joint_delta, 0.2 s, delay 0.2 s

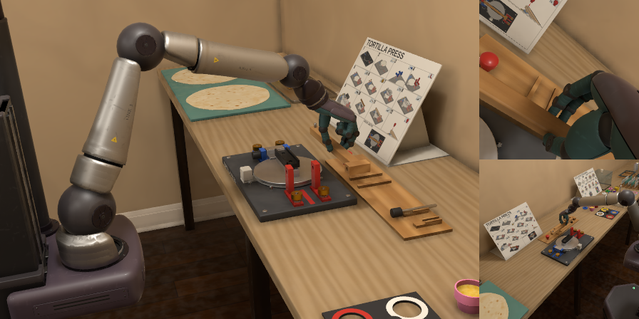R joints -32 33 -27 78 11 36 7, 669 144 123, 0 0 -100, 100 0 0, 19, tips 16 29 124, 24 63 125, 6 63 125, -10 43 56, -22 42 51. Torso joints 580. Base. Camera 127 -1145 682, 20 90 -39, 97 -25 -7

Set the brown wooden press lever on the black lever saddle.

R330440433567411518647485t502517495i498491497m499491496r500499500l500500500
